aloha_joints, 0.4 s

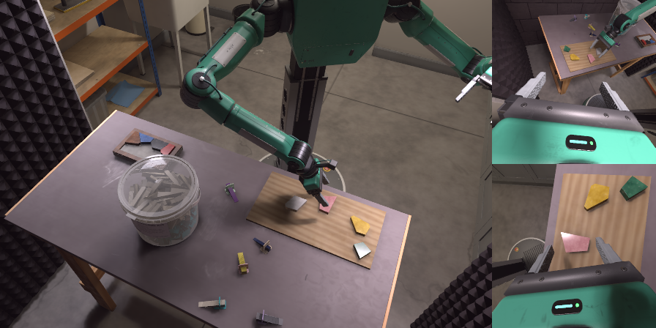R joints 81 43 -110 101 -91 34 -18, 582 -113 85, 15 52 -84, 96 -30 -1, 85. L joints 32 51 -1 112 -84 89 -24, 556 317 386, 34 -70 -63, -88 -47 5, 110. Torso joints 813. Base. Camera 1322 -503 1149, -65 10 -76, 15 99 0
[0.566, 0.893, -0.024, 1.953, -1.463, 1.556, -0.425, 1.00, 1.407, 0.751, -1.914, 1.762, -1.593, 0.598, -0.322, 0.78, 0.813, 0.000, 0.000, 0.000]

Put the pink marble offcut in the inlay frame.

[0.565, 0.894, -0.023, 1.954, -1.463, 1.556, -0.425, 1.00, 1.359, 0.687, -1.879, 1.665, -1.479, 0.620, -0.531, 0.78, 0.813, 0.000, 0.000, 0.000]
